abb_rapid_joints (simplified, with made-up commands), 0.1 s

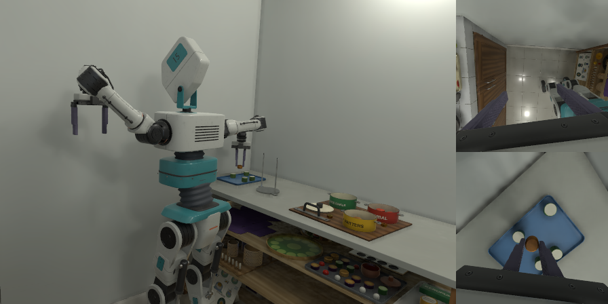R joints 65 105 -79 73 -81 79 27, 235 -723 99, 0 -1 -100, -86 -50 0, 36. L joints -1 127 26 110 133 -96 32, 331 341 362, 0 0 -100, 0 -100 0, 128. Torso joints 396. Base. Camera -1042 1150 527, 59 -79 -15, -80 -60 6
T_ROB_R: MoveAbsJ [65.5,104.9,-79.4,72.8,-80.5,79.1,27.5], v10, fine, tool0;
T_ROB_R: g_MoveTo 35.8;
T_ROB_L: MoveAbsJ [-1.0,126.9,26.2,110.0,133.1,-96.5,31.7], v10, fine, tool0;
T_ROB_L: g_MoveTo 128.0;
Set_torso [396.4];
Set_base [0.0,0.0,0.0];

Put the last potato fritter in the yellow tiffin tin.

T_ROB_R: MoveAbsJ [67.7,110.1,-80.5,81.3,-80.8,79.8,37.3], v400, fine, tool0;
T_ROB_R: g_MoveTo 35.4;
T_ROB_L: MoveAbsJ [-1.0,126.9,26.2,109.9,133.2,-96.5,31.7], v10, fine, tool0;
Set_base [0.0,0.1,0.0];
